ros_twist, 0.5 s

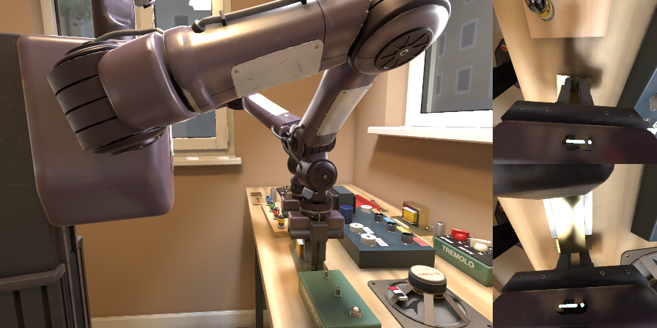R 425 -81 23, 0 0 -100, 94 -33 0, 15. L 466 38 23, 0 0 -100, 95 -33 0, 15. Base. Camera 120 -562 338, 30 94 -15, 95 -31 -2

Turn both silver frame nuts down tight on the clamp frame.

right_twist: {linear: {x: 0.007, y: -0.002, z: 0.001}, angular: {x: 0.00, y: 0.00, z: 0.93}}
right_gripper: {position: 0.015}
left_twist: {linear: {x: -0.006, y: 0.001, z: 0.001}, angular: {x: 0.00, y: 0.00, z: 0.91}}
left_gripper: {position: 0.015}
cmd_vel: {linear: {x: 0.000, y: 0.000}, angular: {z: 0.000}}
